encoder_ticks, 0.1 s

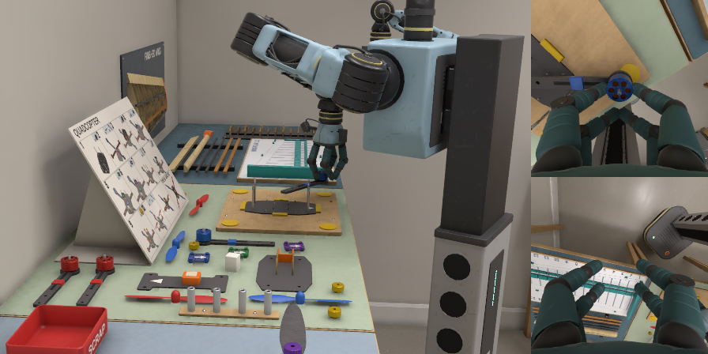R joints 121 98 -95 121 -80 115 70, 326 -425 254, 0 0 -100, -70 71 0, 42, tips 19 -29 131, 19 29 131, -19 29 131, -19 -29 131. L joints 107 -3 -111 106 -79 65 5, 295 -81 72, 0 2 -100, -16 -99 -2, 25, tips 19 21 131, 19 -21 131, -19 -6 127, -19 5 127. Torso joints 722. Base. Camera -494 1422 509, 53 -81 -26, -84 -55 2
3429,3163,971,3419,1139,3353,2848,42,19,-29,131,19,29,131,-19,29,131,-19,-29,131,3261,2010,782,3260,1149,2792,2103,25,19,21,131,19,-21,131,-19,-6,127,-19,5,127,722,0,0,2048

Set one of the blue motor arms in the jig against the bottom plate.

3430,3162,972,3420,1141,3354,2850,42,19,-30,131,19,29,131,-19,29,131,-19,-29,131,3245,1966,756,3230,1130,2760,2107,11,19,5,125,19,5,120,-19,3,121,-19,-5,122,722,0,0,2048
